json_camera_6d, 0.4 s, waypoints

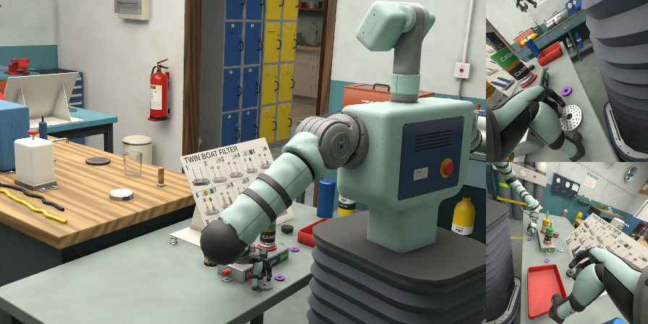R 350 19 1894, 2 99 -17, -99 0 -14, 36, tips 13 6 94, 13 73 95, 5 37 62. L 57 328 1568, 20 97 15, -40 22 -89, 36, tips 13 -6 94, 13 -72 95, 5 -37 62. Base. Camera 722, 4 -97 -26
{"right": {"position": [0.350, 0.019, 1.894], "rotation": [0.136, -0.172, -0.976, -0.990, -0.005, -0.138], "gripper": 0.036, "thumb": [0.013, 0.006, 0.094], "index": [0.013, 0.073, 0.095], "middle": [0.005, 0.037, 0.062]}, "left": {"position": [0.057, 0.328, 1.568], "rotation": [0.894, -0.118, -0.431, -0.401, 0.218, -0.890], "gripper": 0.036, "thumb": [0.013, -0.006, 0.094], "index": [0.013, -0.072, 0.095], "middle": [0.005, -0.037, 0.062]}, "base": [0.000, 0.000, 0.000]}

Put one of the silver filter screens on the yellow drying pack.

{"right": {"position": [0.350, 0.019, 1.894], "rotation": [0.137, -0.172, -0.976, -0.990, -0.005, -0.138], "gripper": 0.036, "thumb": [0.013, 0.006, 0.095], "index": [0.013, 0.073, 0.094], "middle": [0.005, 0.037, 0.061]}, "left": {"position": [0.058, 0.330, 1.568], "rotation": [0.895, -0.116, -0.431, -0.401, 0.217, -0.890], "gripper": 0.029, "thumb": [0.012, -0.011, 0.091], "index": [0.013, -0.067, 0.092], "middle": [0.005, -0.037, 0.062]}, "base": [0.000, 0.000, 0.000]}
